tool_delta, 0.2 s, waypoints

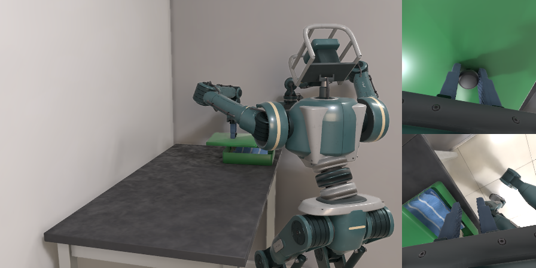R 426 367 1937, 0 100 0, 85 0 -53, 26. L 154 407 1936, -1 100 0, 27 0 96, 28. Base. Camera 1300, 0 20 98, 100 1 0

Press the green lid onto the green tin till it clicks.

R500500500 L450501506499499501472 B500500500
